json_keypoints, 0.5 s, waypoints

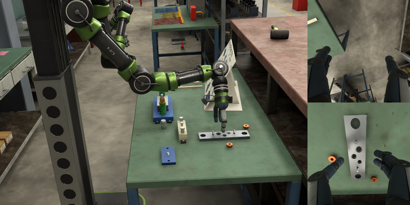R 630 -166 65, -1 0 -100, -7 100 0, 71, tips 0 -45 145, 12 44 146, -12 44 147. L 101 619 254, -6 15 -99, -91 39 12, 126, tips 0 75 145, 12 -74 147, -12 -74 147. Base. Camera 405 -1564 822, -4 91 -41, 100 2 -6
{"right": {"points": [631.0, -166.7, 184.9, 632.8, -211.8, 64.7, 626.3, -120.7, 65.2], "thumb": [0.0, -44.7, 145.3], "index": [11.5, 43.9, 146.1], "middle": [-11.5, 43.7, 146.7]}, "left": {"points": [108.9, 601.5, 372.8, 34.5, 647.8, 262.9, 167.9, 590.9, 245.7], "thumb": [0.0, 75.2, 145.4], "index": [11.5, -74.1, 146.5], "middle": [-11.5, -74.1, 146.5]}, "base": [0.0, 0.0, 0.000]}

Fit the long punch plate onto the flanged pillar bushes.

{"right": {"points": [640.1, -178.8, 170.3, 639.3, -224.1, 50.2, 639.9, -132.5, 50.5], "thumb": [0.0, -44.7, 145.2], "index": [11.5, 44.2, 146.2], "middle": [-11.5, 44.0, 146.7]}, "left": {"points": [107.8, 601.7, 372.9, 33.4, 647.9, 263.0, 166.9, 591.0, 245.9]}, "base": [0.1, 0.0, 0.000]}
